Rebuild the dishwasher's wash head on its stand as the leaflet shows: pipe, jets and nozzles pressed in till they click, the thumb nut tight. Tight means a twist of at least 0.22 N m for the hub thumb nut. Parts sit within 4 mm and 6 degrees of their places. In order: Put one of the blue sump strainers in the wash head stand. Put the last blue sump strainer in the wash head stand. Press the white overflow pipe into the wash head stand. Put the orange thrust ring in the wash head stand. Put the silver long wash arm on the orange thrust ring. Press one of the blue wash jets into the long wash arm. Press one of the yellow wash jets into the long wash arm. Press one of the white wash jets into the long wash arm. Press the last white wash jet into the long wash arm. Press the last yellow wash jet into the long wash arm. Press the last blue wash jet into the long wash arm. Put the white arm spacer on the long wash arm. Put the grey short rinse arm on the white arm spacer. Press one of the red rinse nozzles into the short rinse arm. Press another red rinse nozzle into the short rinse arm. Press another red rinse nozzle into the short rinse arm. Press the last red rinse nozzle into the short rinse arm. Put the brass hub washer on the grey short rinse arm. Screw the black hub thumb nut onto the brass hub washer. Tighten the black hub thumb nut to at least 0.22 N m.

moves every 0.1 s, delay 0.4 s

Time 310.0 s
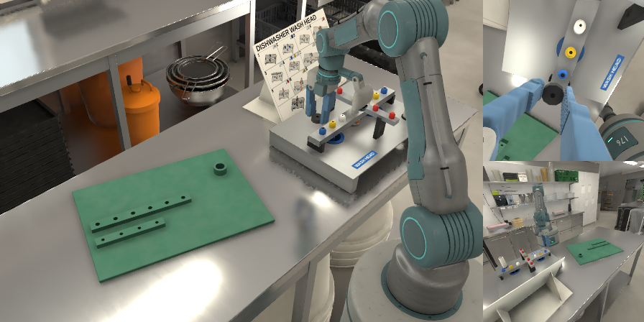C540 R566715559499600500575500433034e586604478

R536495528501488500500
R529497522501490499500
R520498514501494499500
R511499507501497499500
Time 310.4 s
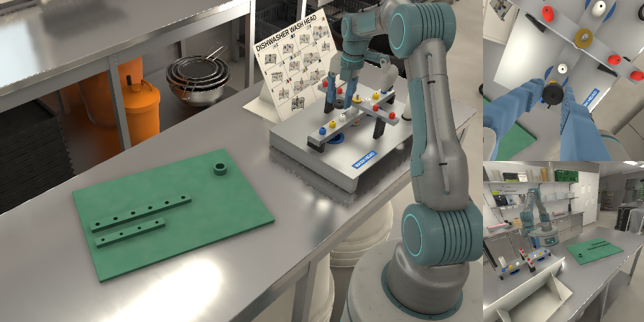C540 R582712571500600500585500448034e594610486

R504499502
hold
hold
hold
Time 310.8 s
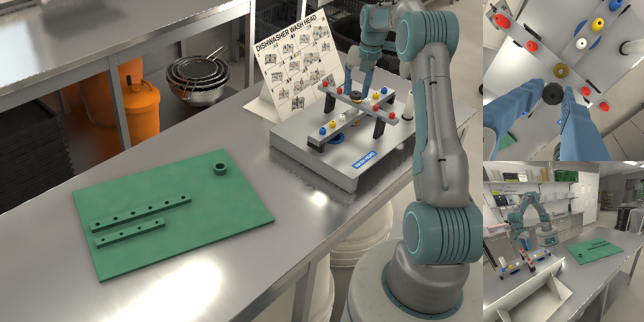C540 R598711583500600499593500463034e600617493

hold
R499498498
R498498498
hold
R498499498
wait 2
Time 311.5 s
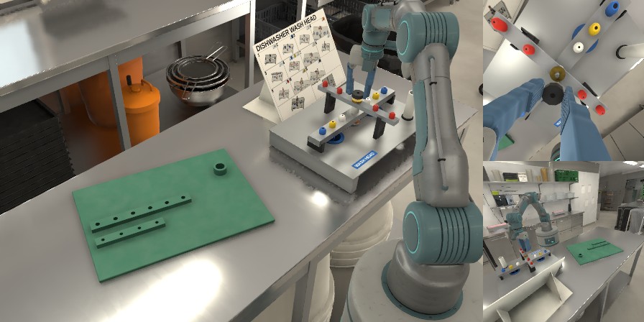C540 R599711584500600500593500464034e600617493

R502498506
R505498514
R506498516
R504498513
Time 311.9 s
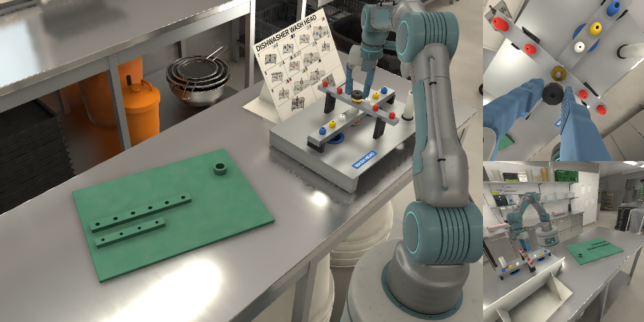C540 R599711584500600500593500464034e600617493

R502499506
R500501501
R499502498
R499503498
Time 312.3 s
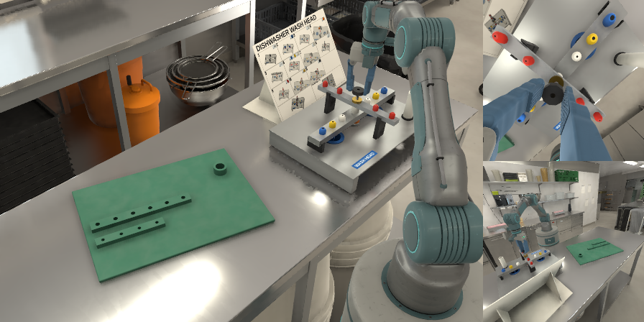C540 R601711590500600500593500464034e600622497

R500504499
R500505499
R500508499
R500509498500500500500
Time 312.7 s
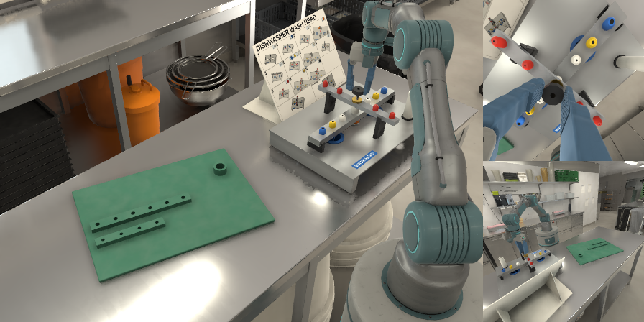C540 R601712591500600500593500464034e601624498

R500510498
R500511498
hold
hold
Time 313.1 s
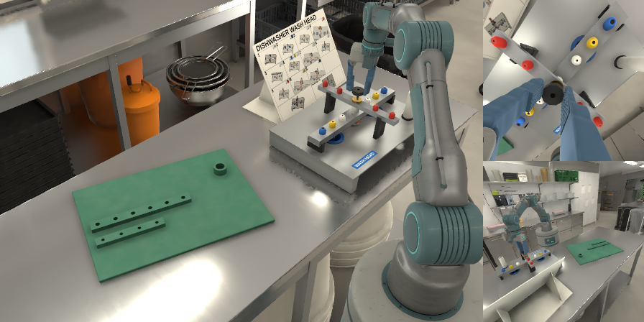C540 R601712591500600501593501464034e601625499

hold
hold
R499497499500500500514
hold
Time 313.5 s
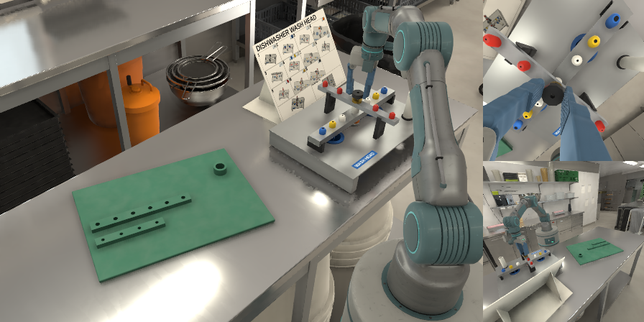C540 R601716591500600500593500464034e601625499

hold
R498497499501500500500
R499499497
R501501495
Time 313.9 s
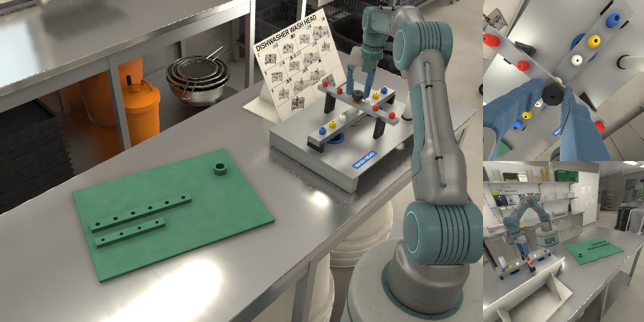C540 R601716591500600499594500465039e601625499

R501502494
R499500497
R498499499500499500460
R498498499500499500460
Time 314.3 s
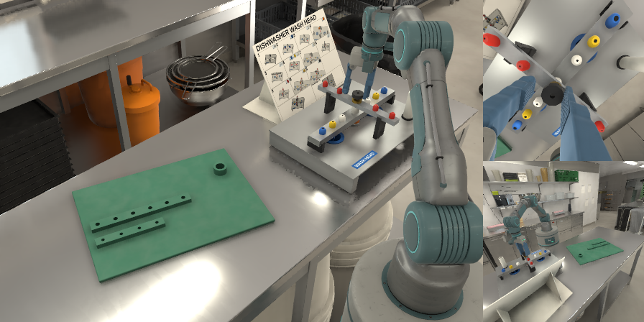C540 R601716591500600500594500465048e601625499

R499499498500500500460
R499498498500500500465
hold
hold
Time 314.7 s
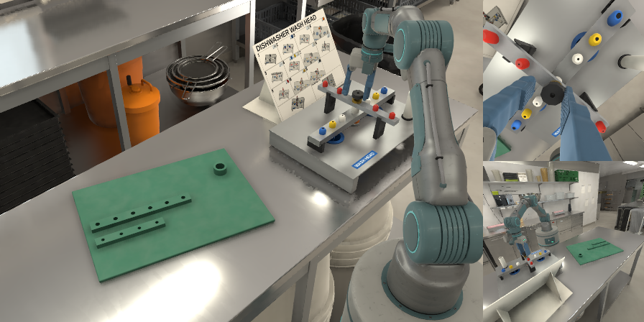C540 R601716590500600500594500465048e601624499

R499498497500510500500
R498498494500528500500
R496499493500543500500
R494499492500553500500
R492499493500557500500
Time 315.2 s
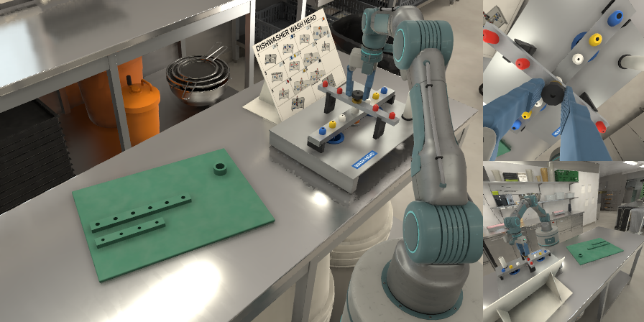C540 R601716590500600500594500465034e601625499

R491499494500559500500
R491499496500559500500
R491498498500559500500
R491498500500559500500
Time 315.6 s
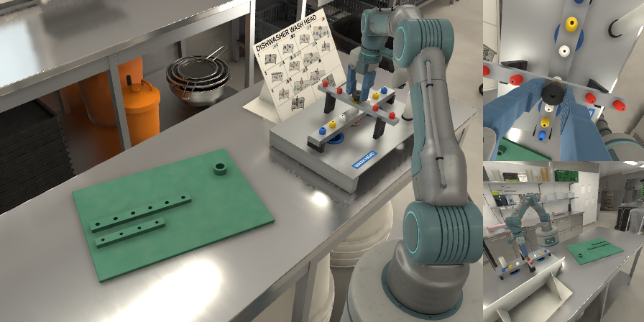C540 R599717588500600500560500420034e600623497

R491498502500559501500
R493498504500559501500
R494498505501559500500
R496498506501559500500
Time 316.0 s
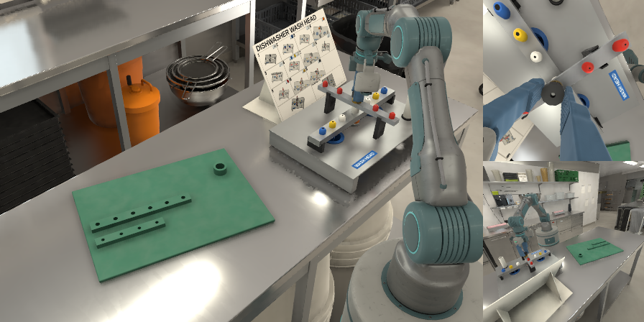C540 R596717587501600500477500403034e598622496

R497498507501559500500
R499498507501559500500
R501498507501559500500
R503498506501559499500
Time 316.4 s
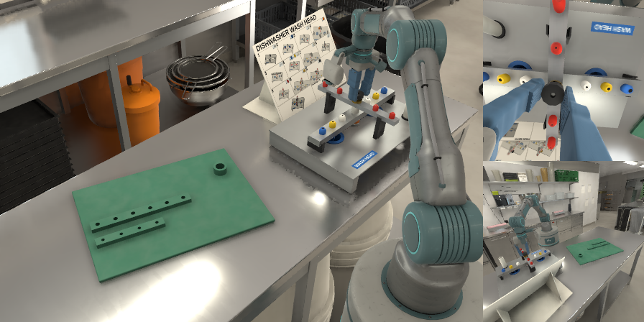C540 R593717590500600500410500456034e597624498

R505498505501559499500
R506498504501559499500
R507499503501559499500
R508499501500559499500
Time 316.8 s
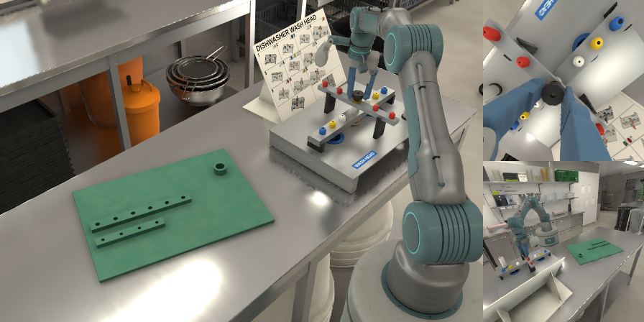C540 R593717593500600499409500541034e597628501

R509499499500559499500
R508499497500559499500
R508499495500559499500
R507499493499556499500
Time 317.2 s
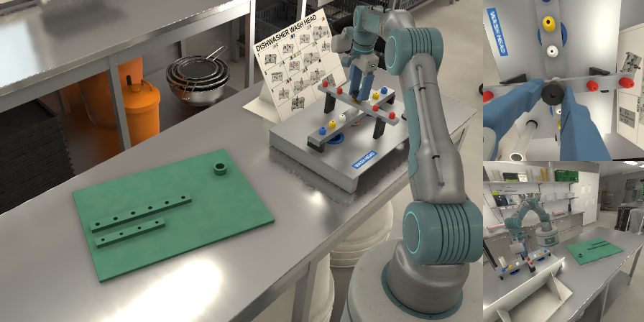C540 R595717596499600500463500593034e598631502

R505498493499550499500
R503498494499536499500
R501498496499517499500
hold
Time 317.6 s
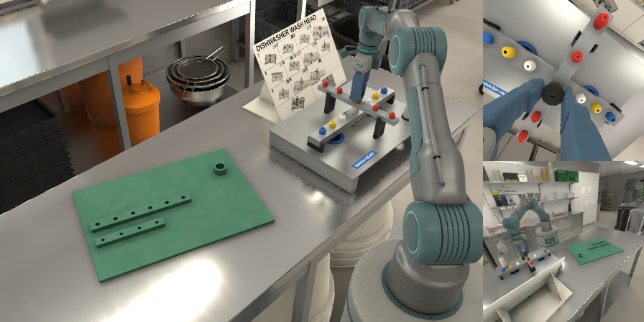C540 R599717595499600501557500582034e600630502

hold
R500498498500500500515
R500498498500500500514
hold
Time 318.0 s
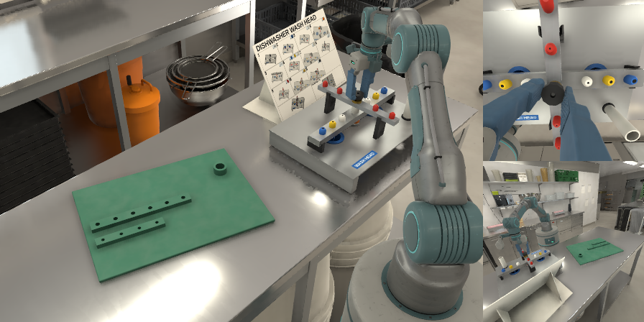C540 R601717593500600501591500542034e601628501

hold
R499499499500497500500
R499499502500482500500
R498499505500464500500
